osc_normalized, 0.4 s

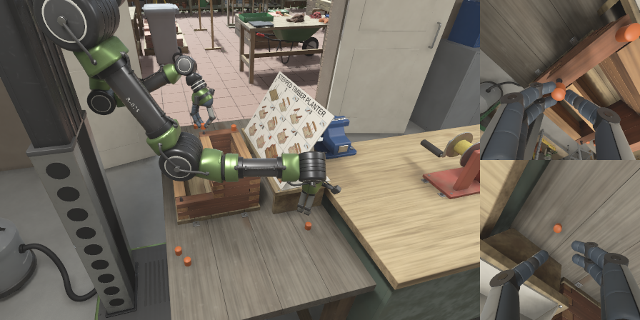R 626 -301 943, 3 9 -100, -68 -73 -9, 35, tips 0 -26 145, 12 26 147, -12 26 147. L 354 146 1040, -4 -1 -100, 71 -71 -2, 10, tips 0 14 144, 12 -15 145, -12 -11 146. Base. Camera 230 -921 1626, 21 78 -59, 97 -25 1

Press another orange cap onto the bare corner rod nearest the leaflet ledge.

[0.071, -0.007, -0.295, -0.072, 0.030, -0.029, 0.44, 0.000, 0.000, 0.000, 0.000, 0.000, 0.000, 0.000, 0.000, 0.000, -0.002, 0.000, 0.001, 0.000, 0.000, 0.000, 1.00, 0.000, 0.000, 0.000, 0.000, 0.000, 0.000, 0.000, 0.000, 0.000, 0.000, 0.000, 0.000]
